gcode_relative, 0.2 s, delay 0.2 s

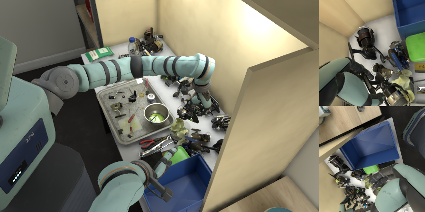R 503 113 335, 36 93 -10, -21 -2 -98, 54, tips 13 6 105, 18 73 105, 3 73 105. L 501 418 190, -50 8 -87, -86 6 50, 18, tips 13 -24 103, 13 -71 106, 6 -38 53. Camera 587 -221 921, -22 63 -75, 94 33 0

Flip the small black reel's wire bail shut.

T1 G91 G1 X0.0 Y0.0 Z0.0 A0.0 B0.0 C0.0 S54.5
T2 G91 G1 X-11.0 Y-24.3 Z11.5 A0.6 B0.2 C-15.5 S2.6
